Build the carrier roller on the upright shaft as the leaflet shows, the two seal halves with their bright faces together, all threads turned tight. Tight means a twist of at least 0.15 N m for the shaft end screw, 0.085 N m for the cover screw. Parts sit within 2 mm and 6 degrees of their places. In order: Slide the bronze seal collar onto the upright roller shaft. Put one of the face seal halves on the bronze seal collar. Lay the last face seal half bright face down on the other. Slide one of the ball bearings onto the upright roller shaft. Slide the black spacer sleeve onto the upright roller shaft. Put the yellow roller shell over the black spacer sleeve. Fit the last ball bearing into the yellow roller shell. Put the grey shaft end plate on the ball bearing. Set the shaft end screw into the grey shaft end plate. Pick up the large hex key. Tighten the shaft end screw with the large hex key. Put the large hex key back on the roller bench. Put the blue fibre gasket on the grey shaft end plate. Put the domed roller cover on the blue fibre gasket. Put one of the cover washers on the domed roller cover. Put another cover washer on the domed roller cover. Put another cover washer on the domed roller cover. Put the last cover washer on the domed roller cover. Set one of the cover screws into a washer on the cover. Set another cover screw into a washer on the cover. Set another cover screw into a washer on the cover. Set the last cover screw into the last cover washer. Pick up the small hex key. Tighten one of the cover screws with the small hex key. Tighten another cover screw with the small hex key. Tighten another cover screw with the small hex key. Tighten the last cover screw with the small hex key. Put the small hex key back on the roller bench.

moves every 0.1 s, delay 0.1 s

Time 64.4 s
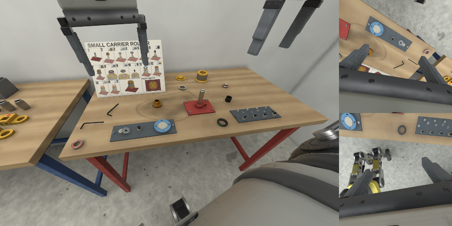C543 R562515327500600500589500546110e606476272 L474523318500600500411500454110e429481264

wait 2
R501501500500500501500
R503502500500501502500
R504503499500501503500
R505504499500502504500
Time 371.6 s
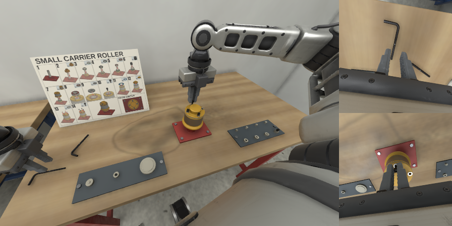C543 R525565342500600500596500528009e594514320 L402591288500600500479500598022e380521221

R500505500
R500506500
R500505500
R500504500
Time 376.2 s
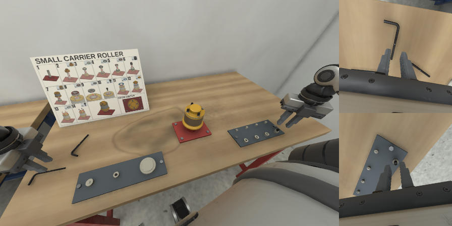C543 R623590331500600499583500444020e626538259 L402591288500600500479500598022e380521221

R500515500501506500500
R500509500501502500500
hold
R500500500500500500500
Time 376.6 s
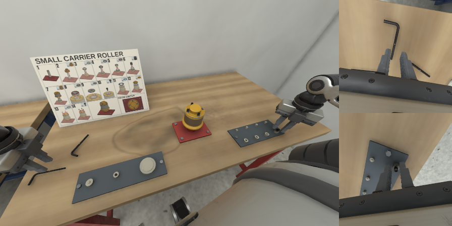C543 R623595331500600500578500437020e625539258 L402591288500600500479500598022e380521221

R500500500500500500480
hold
hold
hold
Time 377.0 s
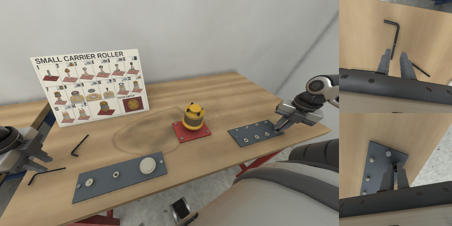C543 R623595331500600500578500437009e626539258 L402591288500600500479500598022e380521221

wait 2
R500489500
R498479500
R485478501500503500500
R469482502499507500500
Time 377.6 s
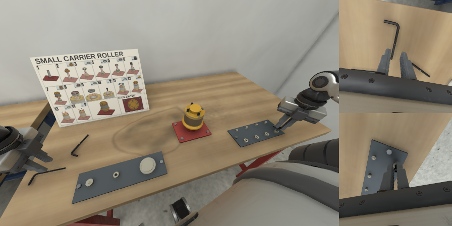C543 R622589331500600500577500437009e626538259 L402591288500600500479500598022e380521221

R455481504499509500500e500500514
R448479504500511500500e499500520
R445478504500512500500e499496525
R443478504500512501500e499494528
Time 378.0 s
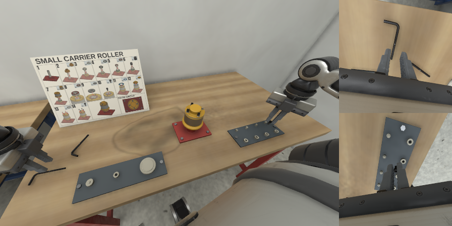C543 R602581332501600500567500426009e626537267 L402591288500600500479500598022e380521221

R443479504500511501500
R443480504500512500500
R443482504500512500500
R442483505500512501500
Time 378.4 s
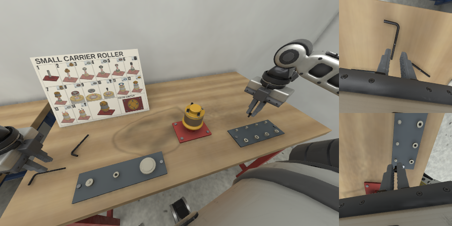C543 R577572333501600500554499416009e623531283 L402591288500600500479500598022e380521221

R442484505500513501500
R442485504500513501500
R443486504500512501500
R447487504500511501500
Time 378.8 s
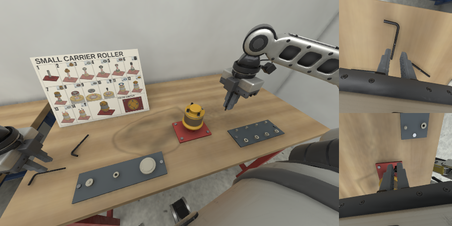C543 R552565335500600500538500407009e613522304 L402591288500600500479500598022e380521221

R459490503500509500500e474480530
R472493502500506500500
R486496501
R496499501500501501500
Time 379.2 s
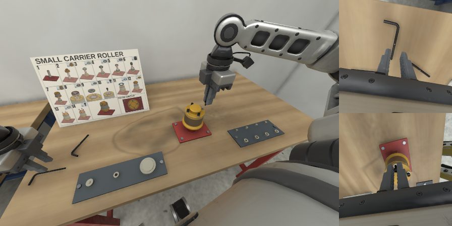C543 R536561336501600500528499404009e604516313 L402591288500600500479500598022e380521221

hold
R501500500
hold
hold
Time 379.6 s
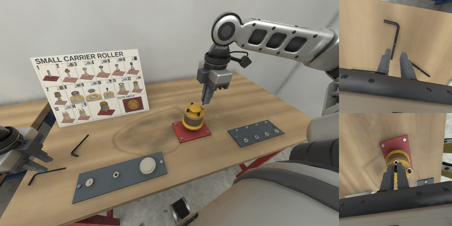C543 R536561336500600500527500404009e604516313 L402591288500600500479500598022e380521221

R501505500
R501510500
R501511499
R501508500
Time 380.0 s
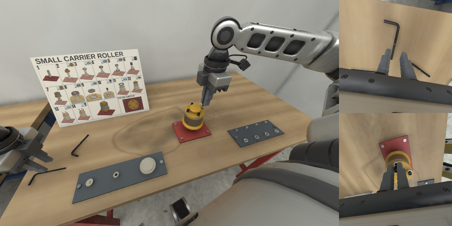C543 R537564336500600500527500404009e604517313 L402591288500600500479500598022e380521221

R500505500
R500502500
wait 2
R500501500
R500503500
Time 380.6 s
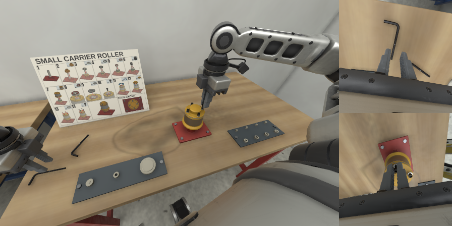C543 R537566336500600500527500404009e604518313 L402591288500600500479500598022e380521221

R500505500
R500506500501500500500
R499506500
R499506500
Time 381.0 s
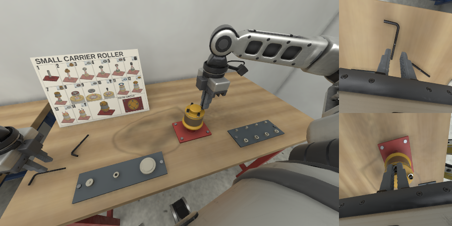C543 R537568336500600500527500404009e605518312 L402591288500600500479500598022e380521221

R501504499
R500500500500500500500
R500499500499500500500
hold
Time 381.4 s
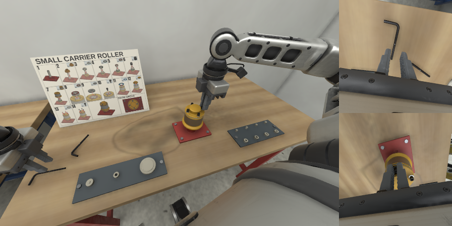C544 R536568336499600502527502404009e605519312 L402591288500600500479500598022e380521221

hold
hold
hold
R500499500500500499510
R500499500499500499505
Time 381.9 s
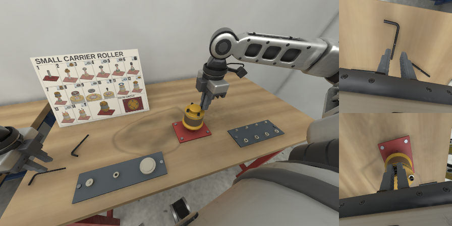C543 R536568336499600501527501404014e605518312 L402591288500600500479500598022e380521221

hold
hold
hold
R500494500
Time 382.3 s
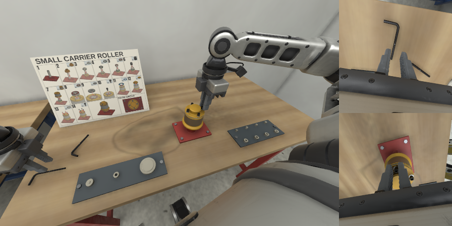C543 R536568336500600500527500404014e604518313 L402591288500600500479500598022e380521221

R499487500500499500532
R491481497500491500500
R481480494500482499540
R478493494500480499540
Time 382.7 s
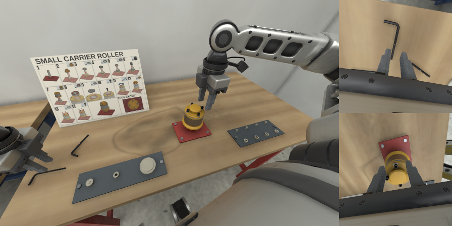C543 R534562335500600500535500406060e601515316 L402591288500600500479500598022e380521221

R483511496499485500520
R491514497499492500500
R497506499500497500500
hold
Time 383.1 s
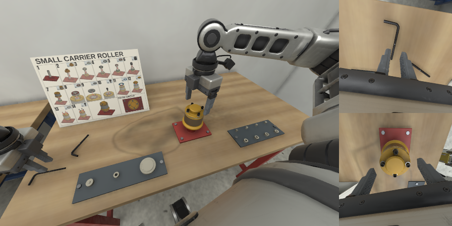C544 R528564333501600499552499415091e597515318 L402591288500600500479500598022e380521221

hold
R500509500
R500518500
R500521500
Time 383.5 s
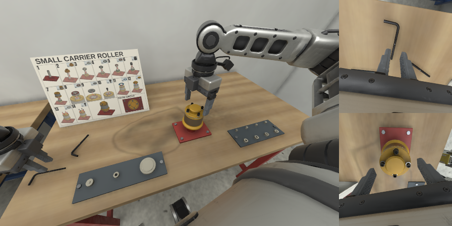C543 R528567334501600500552499415091e598517319 L402591288500600500479500598022e380521221

R500517500
R500509500
R500503500
R500500500500500501500
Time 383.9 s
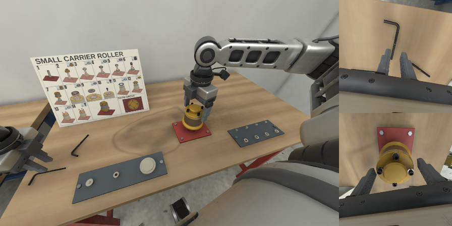C543 R528573334501600500552499415091e598518319 L402591288500600500479500598022e380521221

R500500500500500501494
hold
R500500500500500500494
hold
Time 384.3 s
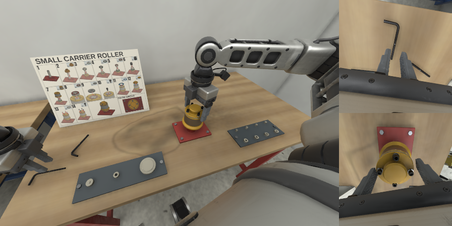C543 R528573334500600500552500415079e598518318 L402591288500600500479500598022e380521221

R500500500500500500494
hold
R500500500500500500494
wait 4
R500500500500499500500
R500500499500497500500
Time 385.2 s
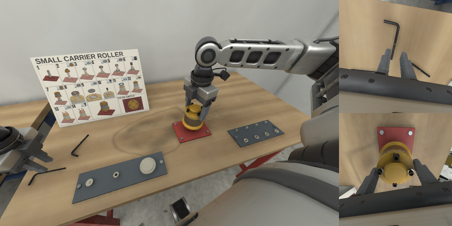C543 R528573334500600500552500415076e598518318 L402591288500600500479500598022e380521221

R500500499500496500500
R500500499500496500500
hold
R500500499500498500500
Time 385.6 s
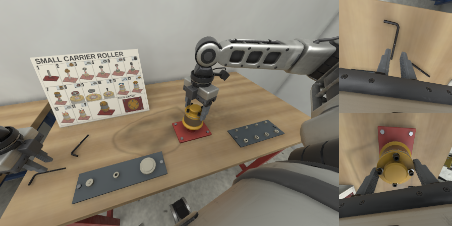C544 R528573334500600500555500417076e598518318 L402591288500600500479500598022e380521221

hold
hold
R501500498
R501500498500499500500
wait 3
R500500500500500500500
hold
hold
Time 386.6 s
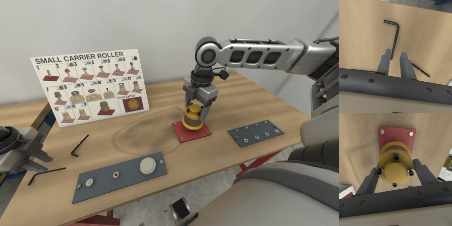C543 R528573334500600500556500417076e598518318 L402591288500600500479500598022e380521221

hold
R500500499500500500515 L500510498500499500500
R500499499 L501519497
R501493499500499500500 L501521497500499500500
R501486499 L500517499
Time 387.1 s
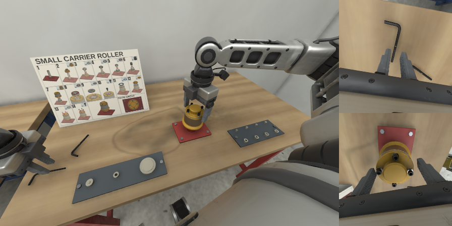C543 R528573333500600500556500417091e598518318 L402596287500600500478500598022e380523222

R500481499 L500510500
R501478498500499500500
R505478487500494500500
R510480475500489500500 L500500500500500500478
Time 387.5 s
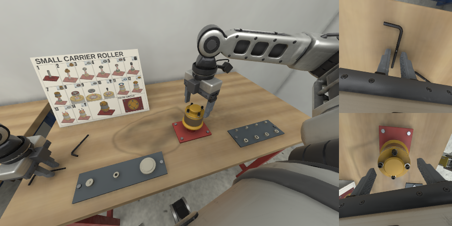C544 R528564332500600500558500419091e599516317 L402600287500600500478500597022e380524222

R510484473500489500500
R508487479500491499500
R505493489500495499500
R502498496499498500500
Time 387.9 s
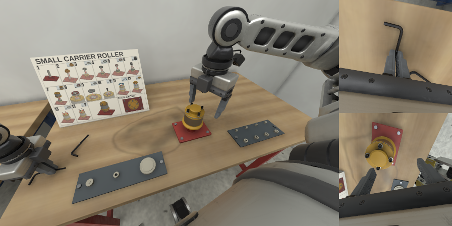C543 R532557322501600501570500428091e603516314 L402600287500600500478500597005e380524222

hold
hold
hold
hold
R494499499499487498497 L500488500
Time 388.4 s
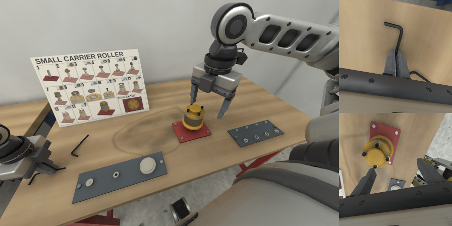C543 R533557322500600500570499429091e603516314 L402600287500600500478500597005e380524222

R488498499497473496492 L502476501501501500500
R483497498496463494500e474488519 L513473504505508501500
R482497499497458493494e470486519 L526476507509516501500
R481496499498456493500 L538474511513523501500
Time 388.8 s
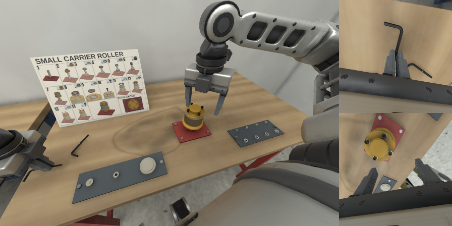C543 R527556321508600497593492464077e592511321 L406591288499600505486495599005e380521220

R481496499499456492495 L545470513516527499500e501490500
R480496500500456492500 L550468513517529497500e500490499
R480496501502456493495e469484509 L551467513517530496500e500493502
R479496502503455493500e473479504 L552467513517530494500e500495505
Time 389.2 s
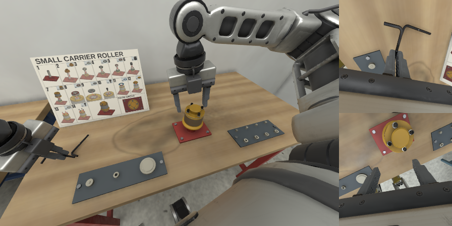C543 R519555321519598506594480528067e578506327 L426578294507596527525472593005e380518221

R479496502504455494495e475478501 L553466512516530491500e501496506
R478496502505456494500e478483501 L553465511515529489500
R478496502506456495494 L554466510514529488500
R477496502507455496500 L552467509512528488500
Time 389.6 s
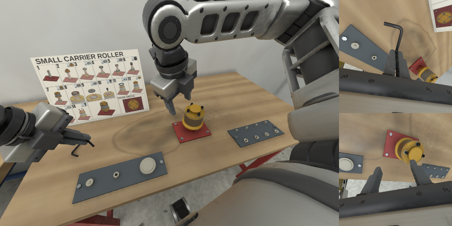C543 R509553322518595526555469577056e568499328 L448563299534585540555448565005e381517225

R476496502507455498495 L547469508510526488500
R475496502507456499500 L536476505508520489500
R474496501508456500495e503501500 L525484503505514492500
R473496499508455501500e509503499 L513492501502507496500
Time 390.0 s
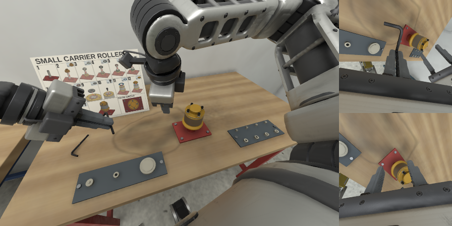C544 R499551322498591542496458591046e566500328 L466552302559572535563431536005e383519233

R473496498507455503495e515508499 L504497501
R473496497507456504500
R473495496506456505495 L500500500500500500500
R474495495505455506500
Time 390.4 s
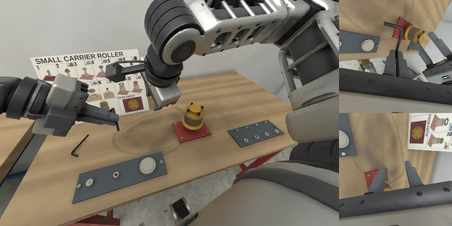C543 R487550321466585539444448565036e573505328 L469550302562571533563429533005e383519234

R474495495505455507494
R475496493504455508500
R476496492502455508495
R477495492501456508500
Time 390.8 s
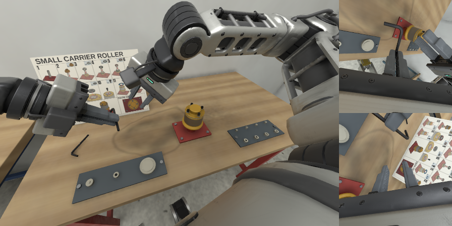C543 R476548318439579511423438515025e579514328 L469550302562571533563429533005e383519234

R478495492500458508497e488525508
R482496492499464507500
R488497493499471506500
R494498496499483504500
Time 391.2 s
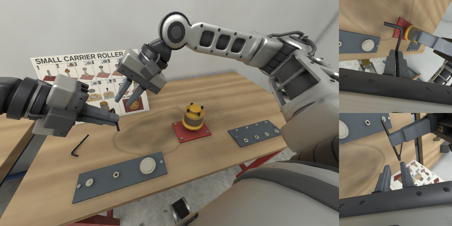C544 R468546315435572474433430474022e573523332 L469550302562571533563429533005e383519233

R498499498500493501500 L500500500
hold
R500500500
R499502500
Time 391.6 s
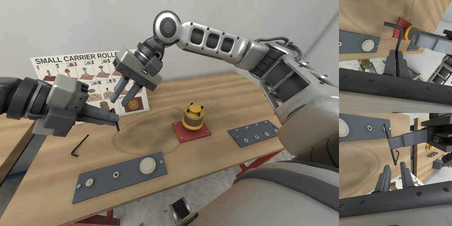C543 R467545314437570467438429467022e571524332 L469550302562571533563429533005e383519234

R494508497
R487515494
R485517493
R487514494
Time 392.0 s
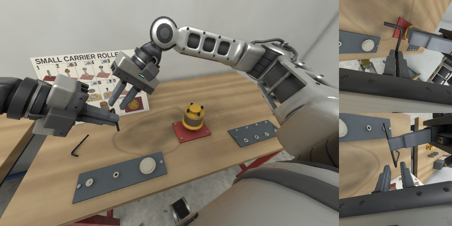C543 R463549313437570467438429467022e568526333 L469550302562571533563429533005e383519234

R493508496
R498503499
hold
R500500500500500500478
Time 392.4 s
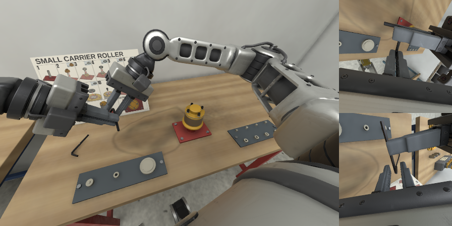C543 R461552311437570467438429467022e566527333 L469550302562571533563429533005e383519234

hold
hold
hold
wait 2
L500500500500500500518
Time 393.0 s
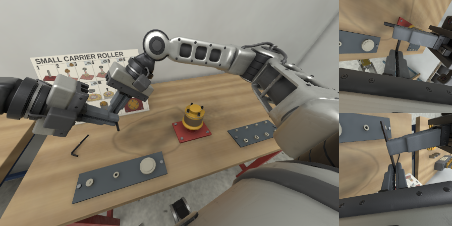C543 R461552311437570467438429467004e566527333 L469550302562571533563429533005e383519234

hold
hold
hold
L496496498
L490489495
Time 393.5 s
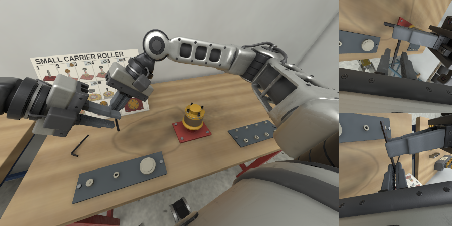C543 R461552311437570467438429467004e566527333 L468550302562571533563429533023e383519233

L480483490e494495479
L470482485e492497469
R507501502501500498500 L468486483e493499467
R520503507503499494500 L474493486
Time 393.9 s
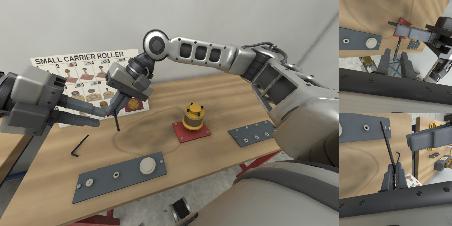C543 R461552311437571467437429467004e567526333 L459544297562571533563429533023e380518221

R536505513506497489500 L484498491
R551506519509494485500e524487493 L493500497
R561507523510494482500e530484490
R565507524511494481500e528487489 L500500500
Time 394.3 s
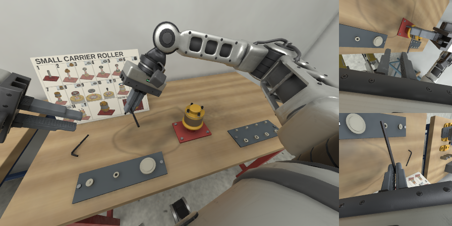C543 R478554318452583472429445457004e577522330 L453542294562571533563429533023e380519217

R566507524512493481500e527491488
R566507524512493481500e526493487
R565507525512494482500e525497486
R563506525513494482500e525497485
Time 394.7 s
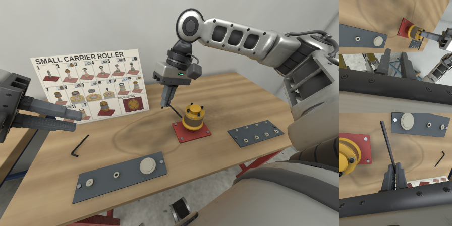C543 R506558328478596485422473443004e589519325 L453543294562571533563429533023e380519217

R556505521512494484500
R542503516509496488500
R526502510505498493500
R511501505502499497500
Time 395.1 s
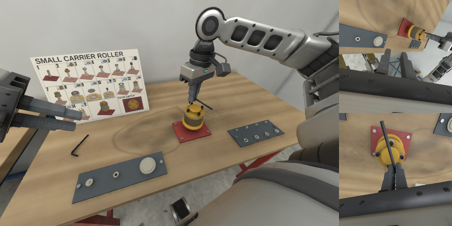C543 R527559337498600499423498436004e597519320 L453542294562571533563429533023e380519217

hold
hold
R500500500
hold
R499502502500501500500
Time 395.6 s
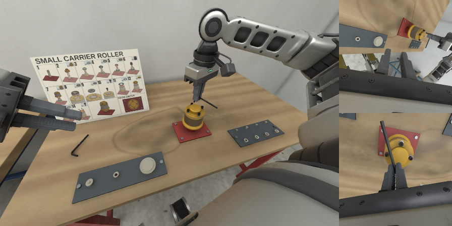C543 R528559337500600500424499435004e597519319 L453542294562571533563429533023e380519217

R496505505500503499500
R495507506500504499500
R497506503
R499504501501501501500
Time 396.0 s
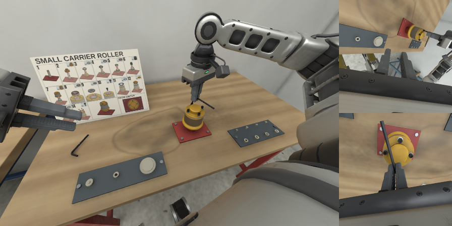C544 R527562339500600500421500438004e595519321 L453542294562571533563429533023e380519217

R500503500500503501500
R499503499500506500500
R499502499500510499500
R499502500500513500500
